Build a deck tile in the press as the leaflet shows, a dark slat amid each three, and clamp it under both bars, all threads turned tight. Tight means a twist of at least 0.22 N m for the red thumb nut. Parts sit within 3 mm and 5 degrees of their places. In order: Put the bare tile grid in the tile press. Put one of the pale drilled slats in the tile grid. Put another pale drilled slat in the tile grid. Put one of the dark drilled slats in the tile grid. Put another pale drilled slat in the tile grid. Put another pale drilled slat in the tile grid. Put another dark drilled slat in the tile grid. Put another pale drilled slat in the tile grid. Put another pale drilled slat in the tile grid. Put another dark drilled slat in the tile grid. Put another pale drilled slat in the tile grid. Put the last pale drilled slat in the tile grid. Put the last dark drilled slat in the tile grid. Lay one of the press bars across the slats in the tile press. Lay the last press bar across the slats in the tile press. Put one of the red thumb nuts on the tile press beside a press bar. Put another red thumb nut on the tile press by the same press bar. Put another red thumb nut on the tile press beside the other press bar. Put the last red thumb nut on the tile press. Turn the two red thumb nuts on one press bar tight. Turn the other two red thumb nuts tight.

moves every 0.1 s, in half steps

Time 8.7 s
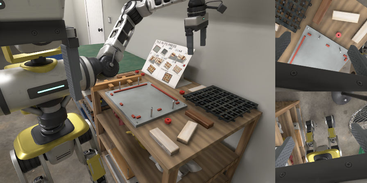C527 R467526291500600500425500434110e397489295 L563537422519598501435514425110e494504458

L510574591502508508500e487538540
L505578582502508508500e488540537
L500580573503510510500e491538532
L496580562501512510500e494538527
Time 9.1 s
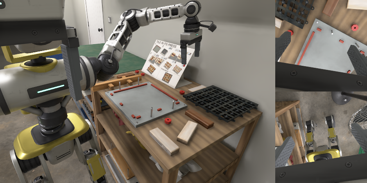C527 R467526291500600500425500434110e397489295 L565554440513599502430510430110e492513466

L493576552501512510500e494536523
L492572542501512510500e496534520
L490566535500512508500e499532517
L490558528500510508500e498528513
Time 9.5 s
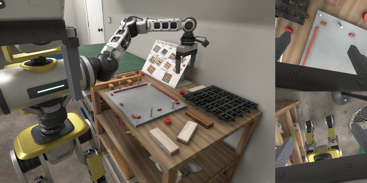C527 R467526291500600500425500434110e397489295 L563570450506600501423505437110e491521471

L489550520500510506500e499524511
L492542515500510506500e499520509
L493534511499508504500e500514506
L494524508501504504500e499510504
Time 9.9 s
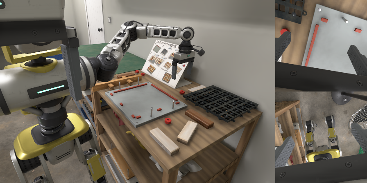C527 R467526291500600500425500434110e397489295 L561580454501600500418501442110e491526473

L497514503501502502500
L498506501
hold
hold
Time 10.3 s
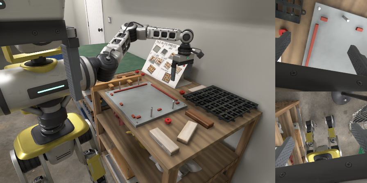C527 R467526291500600500425500434110e397489295 L560582454500600500418500443110e491526473

L525510499500502500500
L552522499
L579536497500502500500
L597542495500502500500
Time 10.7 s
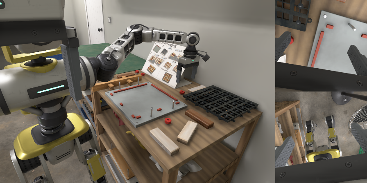C527 R467526291500600500425500434110e397489295 L568585454500600500417500444110e500530470

L607546494500504500500
L610548495502504499500
L601548496501504497500
L591546497
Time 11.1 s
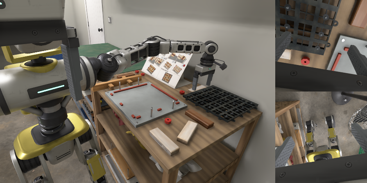C527 R467526291500600500425500434110e397489295 L591595453499600500416499446110e521544458

L566546498
L539546496
L521526500502502499500
hold
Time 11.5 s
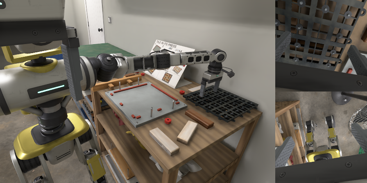C527 R467526291500600500425500434110e397489295 L603605452500600500415500447110e532556446

hold
hold
hold
hold
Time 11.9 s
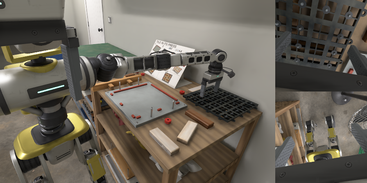C527 R467526291500600500425500434110e397489295 L603605452500600500415500448110e532556446

L502526499500498500500
L503552497
L503556497
L502542499
